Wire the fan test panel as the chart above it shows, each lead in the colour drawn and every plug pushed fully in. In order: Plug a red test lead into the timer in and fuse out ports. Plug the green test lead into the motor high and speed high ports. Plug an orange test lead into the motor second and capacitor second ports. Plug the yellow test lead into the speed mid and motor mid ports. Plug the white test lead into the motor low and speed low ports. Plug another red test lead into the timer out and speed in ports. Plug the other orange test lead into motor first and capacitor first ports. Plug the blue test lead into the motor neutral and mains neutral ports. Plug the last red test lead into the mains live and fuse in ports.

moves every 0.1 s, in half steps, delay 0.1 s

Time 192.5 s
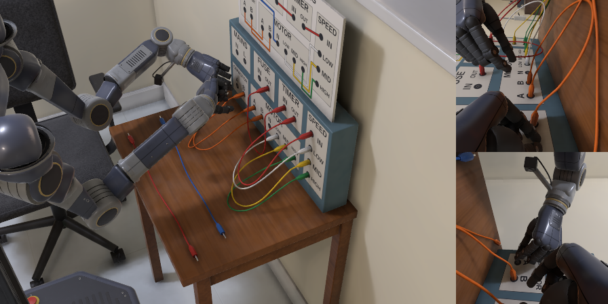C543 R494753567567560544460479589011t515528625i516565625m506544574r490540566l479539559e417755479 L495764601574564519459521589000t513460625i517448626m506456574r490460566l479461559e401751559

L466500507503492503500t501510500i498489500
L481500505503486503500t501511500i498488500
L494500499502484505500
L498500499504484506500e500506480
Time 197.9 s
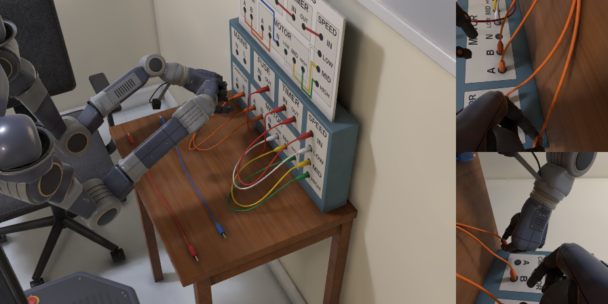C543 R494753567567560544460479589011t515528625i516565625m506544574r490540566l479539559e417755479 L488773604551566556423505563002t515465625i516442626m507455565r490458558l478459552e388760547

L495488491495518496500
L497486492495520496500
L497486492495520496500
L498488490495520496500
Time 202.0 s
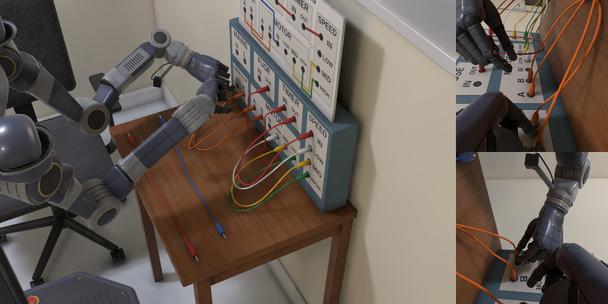C543 R494753567567560544460479589011t515528625i516565625m506544574r490540566l479539559e417755479 L495763600572565524453521586001t516465624i516443626m507455564r490457557l478458552e399753558

Lm500500499
hold
L504498500
hold
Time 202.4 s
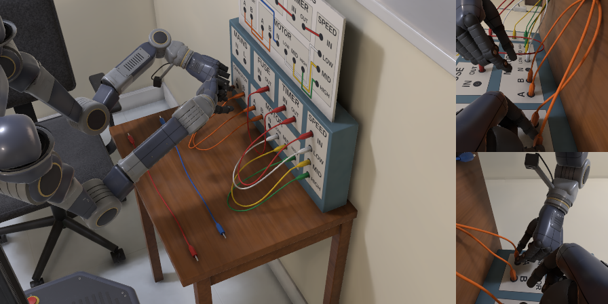C543 R494753567567560544460479589011t515528625i516565625m506544574r490540566l479539559e417755479 L495763600572565524453521586001t516464624i516442626m507455563r490457556l478458551e399753558

hold
L506498502
L505498504
L505498504
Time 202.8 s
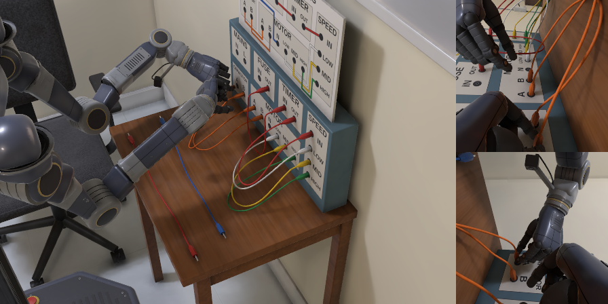C543 R494753567567560544460479589011t515528625i516565625m506544574r490540566l479539559e417755479 L495763600572565524453521586001t516464624i516442626m507455563r490457556l478458551e399752558

L504500502
L503500499
L503498499
L504498500
hold
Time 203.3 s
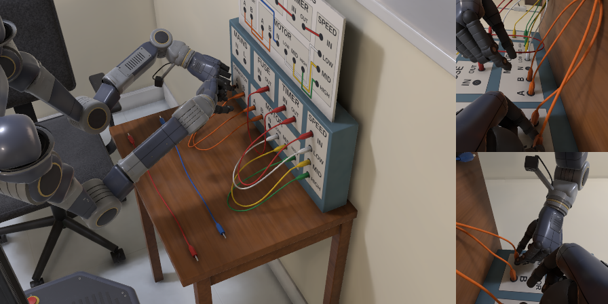C543 R494753567567560544460479589011t515528625i516565625m506544574r490540566l479539559e417755479 L496764600572565524453521586001t516465624i516443626m507455563r490457556l478458551e400752558

hold
L504496500t500484494i503516494
L506496501t500482494i503518494
L506496501i503518493
L506496502t499482494
L507496505
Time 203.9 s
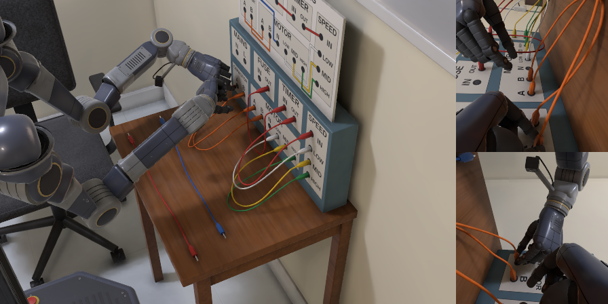C543 R494753567567560544460479589011t515528625i516565625m506544574r490540566l479539559e417755479 L496763600572565524453521586001t516465624i516444626m507455563r490457556l478458551e400752558

L508498506
hold
L509498504
L512498503
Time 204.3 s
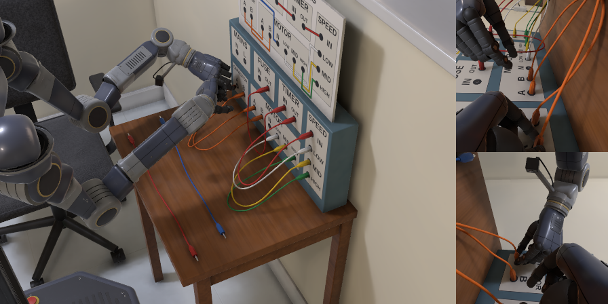C543 R494753567567560544460479589011t515528625i516565625m506544574r490540566l479539559e417755479 L496763600572566523453521586001t516465624i516444626m507455563r490457556l478458551e400751559

L512496503
hold
hold
L511496505t499480492i503517493
Lt499478492i503518493
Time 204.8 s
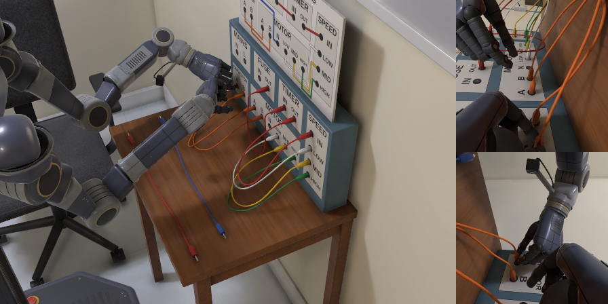C543 R494753567567560544460479589011t515528625i516565625m506544574r490540566l479539559e417755479 L496763600572566523453521586001t517466625i516444625m507455563r490457556l478458551e401751559

L512496507
L512498507
L513498506
L514498502
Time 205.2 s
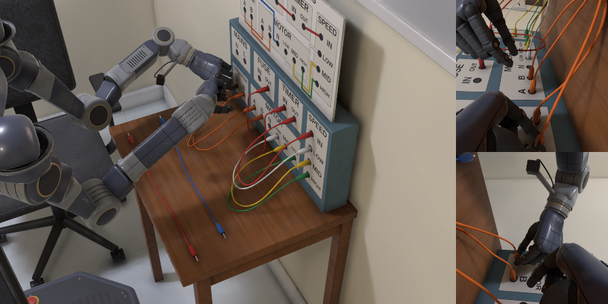C543 R494753567567560544460479589011t515528625i516565625m506544574r490540566l479539559e417755479 L497763601572566523453521586001t516465624i518443626m507455563r490457556l478458551e401750560

L510496502
L510494502
hold
hold
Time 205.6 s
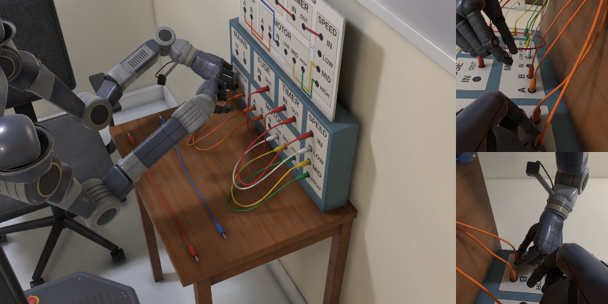C543 R494753567567560544460480589011t515528625i516565625m506544574r490540566l479539559e417755479 L498763601572566523453521586001t516465624i518444626m507455563r490457556l478458551e402750560

L506496501t499489497i500510497
L503496499t500499500i499500500
L493500497502504496500t500501500i500499500
L482504492502508496500t500502500i501497500
L471506487502510496500t500503499i501497499
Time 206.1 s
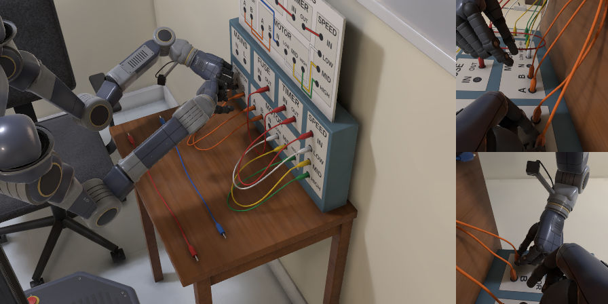C543 R494753567567560544460479589011t515528625i516565625m506544574r490540566l479539559e417755479 L497763601573564522455521587004t516467625i517442626m507455563r490457556l478458551e400751559

L469506487502508496500t500505499i499494499m500501503r500501502l500501501
L480502491502506496500t500503500i498495500m500501507r500500504l501502505
Li498497500m500502507r500501504l500501503
Lt499499500m500500506r500503504l501501505
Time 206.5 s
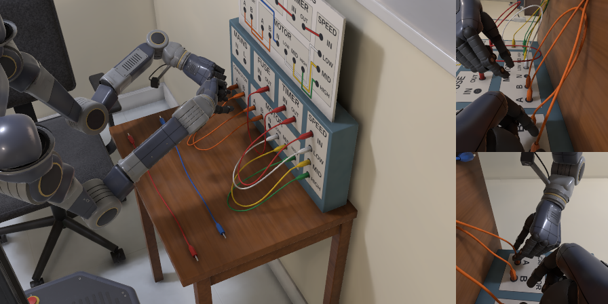C543 R494753567567560544460480589011t515528625i516565625m506544574r490540566l479539559e417755479 L492764599576562519460521589010t516471624i517436626m507456568r490457559l478460554e398753558

L499498497i499500500m500500505r500502504l501501504
Lt499495500i499505500r500501506l501501505
Li500505500r500500504
Lt500496500i500506500l500500501
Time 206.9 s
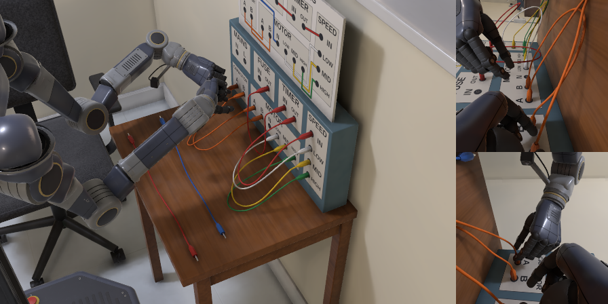C543 R494753567567560544460479589011t515528625i516565625m506544574r490540566l479539559e417755479 L492764599576562519460521589006t515468624i515438626m507457574r490460565l479461559e398753558

Lt500495500i501506500
Li501506500
Lt500496500i501507500
Lt500495500
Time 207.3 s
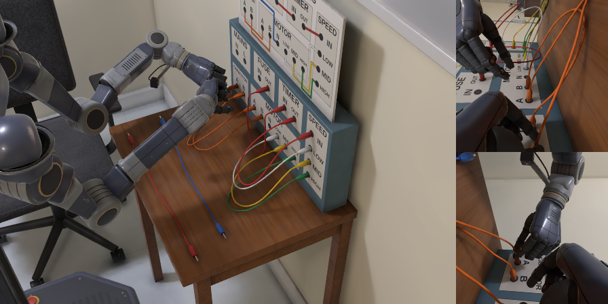C543 R494753567567560544460479589011t515528625i516565625m506544574r490540566l479539559e417755479 L492765599576562519460521589000t515464624i516444626m507457574r490460566l479461560e398753558

L503498499t500495500i500501500
L506498502t500496499i500505499
L507498503t501490497i502513496m500500498r500500498l500500498
L509496504502498501500t501484494i503519493m500500497r500500497
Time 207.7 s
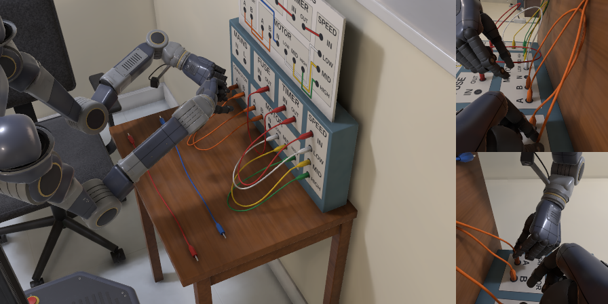C543 R494753567567560544460480589011t515528625i516565625m506544574r490540566l479539559e417755479 L492764599576563519460521589000t516461625i516446626m507457574r490460566l479461560e398753559

L509496504t501479491i504523490m500500497l501500497
L510494507t501478491i504523490m500500497r500500497
L513494510m500500497r500500497l501499498
L513494510t501478491m500500497r500500497l500500498
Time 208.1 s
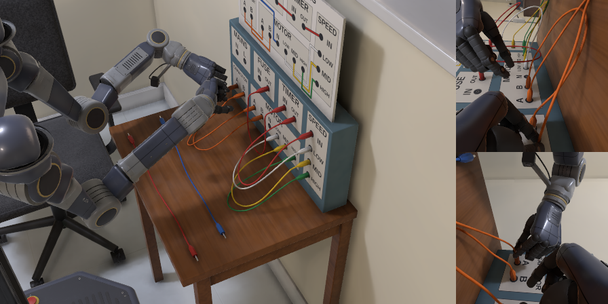C543 R494753567567560544460479589011t515528625i516565625m506544574r490540566l479539559e417755479 L493764599575563519460521589000t517461625i518448626m507456570r490460562l479461556e399752559

L516492509m500500497r500500497l500500498
L518494508
Lm500500497r500499497l500499498
L518496510
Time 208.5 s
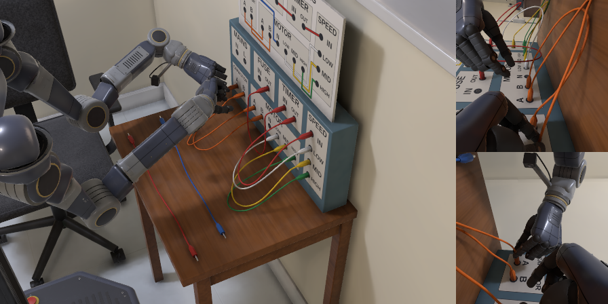C543 R494753567567560544460479589011t515528625i516565625m506544574r490540566l479539559e417755479 L493764599575564519460521589000t517462625i518448626m507456566r491460559l479460554e399752559

L519494512
L518494514m500499498r499499499l500499498
L520492515502498496500
hold
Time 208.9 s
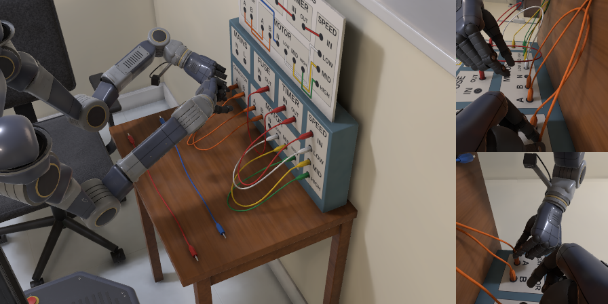C543 R494753567567560544460479589011t515528625i516565625m506544574r490540566l479539559e417755479 L493764599574564519460521589000t518462625i518448626m507456564r490459557l479459552e399752560

L520492513r500499499
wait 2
L519492511
L520490509
L521490511
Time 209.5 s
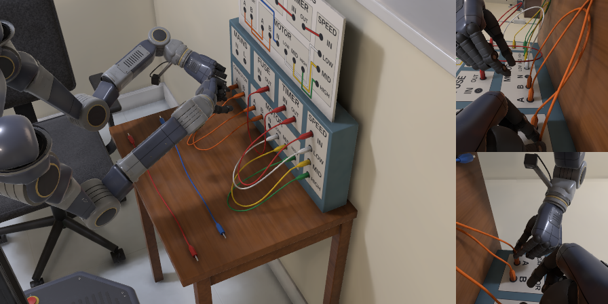C543 R494753567567560544460479589011t515528625i516565625m506544574r490540566l479539559e417755479 L493763599574564518460521589000t519462625i518448626m507455563r490458556l478459551e400751560

L520488513
L520490515
hold
L518494514
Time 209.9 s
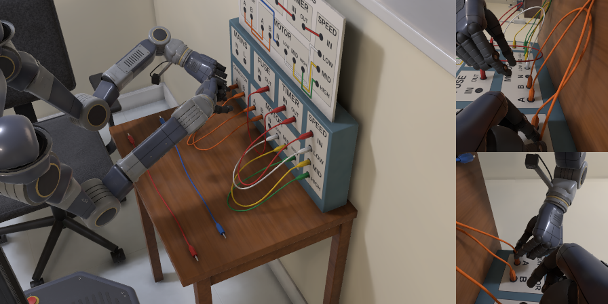C543 R494753567567560544460479589011t515528625i516565625m506544574r490540566l479539559e417755479 L493763599574564518460521589000t520462625i518448626m507455563r490458556l478459551e400751560

L519496512
hold
L519494511
hold
L519492511
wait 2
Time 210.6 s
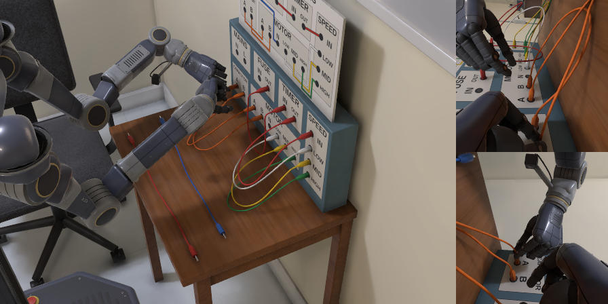C543 R494753567567560544460479589011t515528625i516565625m506544574r490540566l479539559e417755479 L493763599574564518460521589000t520462625i518448626m507455563r490458556l478459551e400751560

L512498507t497481492i502520491r500499500l500500501
L505502504t496492496i500507496m500501505r500501504l500500503
L494494499t496505499i499492499m499499507r500502508l501502507
L482482497t496510500i498486500m499501510r500501506l500501505
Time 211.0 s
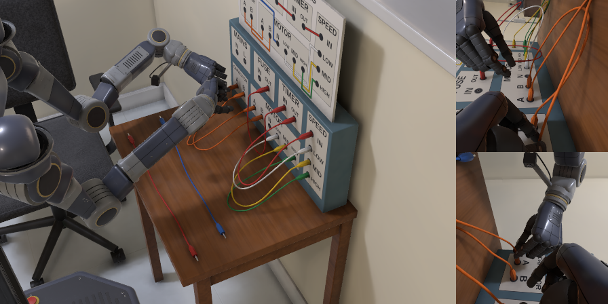C543 R494753567567560544460479589011t515528625i516565625m506544574r490540566l479539559e417755479 L493764599575563519460521589000t519462624i517446626m507456566r490458558l478459553e399752559

R495496496500502500500 L465464491500496500500t497511500i498488499r500500503
R489494495499508502500 L454456486499492502500t498507500i498493500m500500502r500500502l500500502
R483492495498520504500e473502506 L461464483501482503500t499502500i499499500m500500501r500500502
R479492493498530504500 L472480484500472504500r500500502
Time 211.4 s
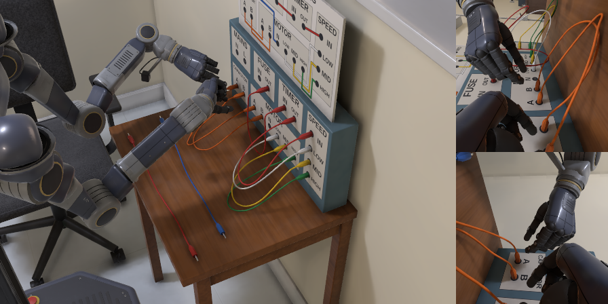C543 R493753567568561540465480591011t515528625i516565625m506544574r490540566l479539559e416755479 L486756598574564523455520587012t515472624i515434625m506456573r490459564l478460558e396755557

R475490492496534505500 L479488484499468506500r500500502
R474486489496536505500 L480490485499466506500l500501501
R469478476496536505500 L479492482500464504500
R464470456496536505500 L475496483500466504500
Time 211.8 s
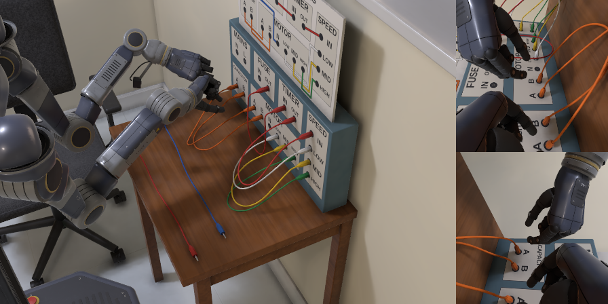C543 R487750563574565517493482598011t515529625i516565625m506544574r490540566l479539559e405756481 L480754595561567542431518570011t515472624i515434625m506457574r490459566l478461559e387761548

R462460436498534506500 L473502482500470504500l501500500
R462456421498532504500e465504489 L472506484499472506500
R470468413496532505500 L472510484499470506500
R479486408495536507500 L469512482500468504500
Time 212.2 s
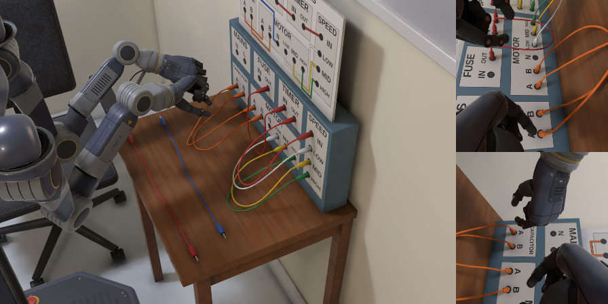C543 R479742547574568498518483597011t515529625i516565625m506544574r490540566l479539559e398757478 L473756593547570555416515552011t515472624i515434625m506457574r490459566l479461559e378764542

R490500408495538507500 L467512481499466506500
R498510410493536506500 L467510481501466507500
R501516411493536506500 L467510481501466507500
R504518410496538505500 L467512481499464506500
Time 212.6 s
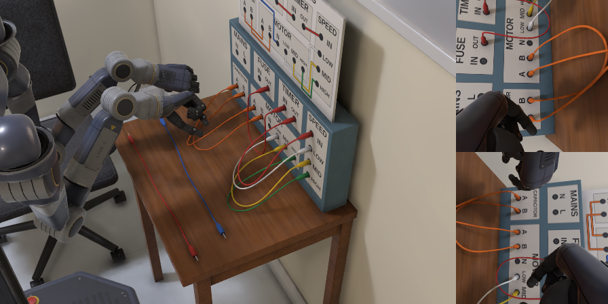C543 R478744526567570476545488589011t515529625i516565625m506544574r490540566l479539559e396760472 L465758589528571564405511529011t515472624i515434625m506457574r490459566l479461559e370765538

R505522413496538505500e493508475 L466512483499464506500
R509526414495536507500e494506480 L466512483499466506500
R512530416495536507500 L468512484499466506500
R516536418495536507500 L468512484500464504500
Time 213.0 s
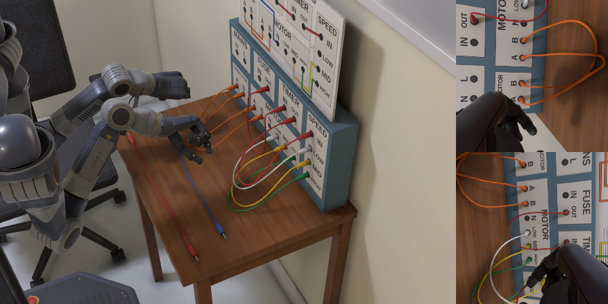C543 R480749507555572457568492573011t515529625i516565625m506544574r490540566l479539559e395762466 L457761586507572569400506503011t515472624i515434625m506457574r490459566l479461559e365766538

R520542419495536507500 L467512486499464506500
R523546421496536505500 L467512486499466506500
R524548423496536505500 L467512486501466507500
R524546430496534505500 L469512487501468507500
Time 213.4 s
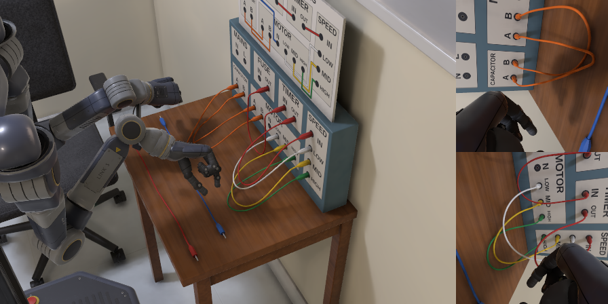C543 R485759489537572442586497552011t515529625i516565625m506544574r490540566l479539559e397764460 L449764583485572568403502477011t515472624i515434625m506457574r490459566l479461559e365766537

R520538443497526503500 L476508490500474504500
R513526460498518504500 L482506490498482504500
R506512481499510502500 L489502495499490502500
R501504494
